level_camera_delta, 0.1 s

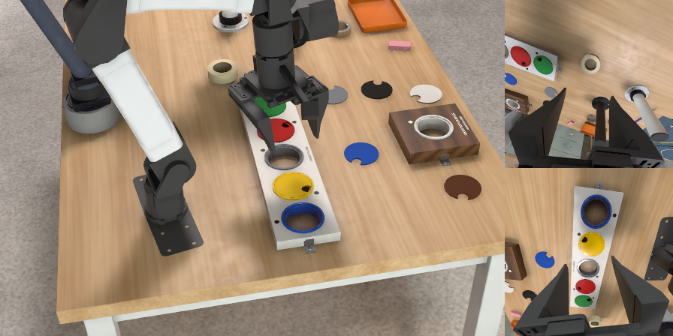R 30 773 970, 4 100 -1, -88 3 -47, 75. L -109 715 1343, 15 99 -7, -31 11 95, 75. Camera 889, -3 65 76, 100 5 0

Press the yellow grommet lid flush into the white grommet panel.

R494498500500499503500 L500500500500500500500
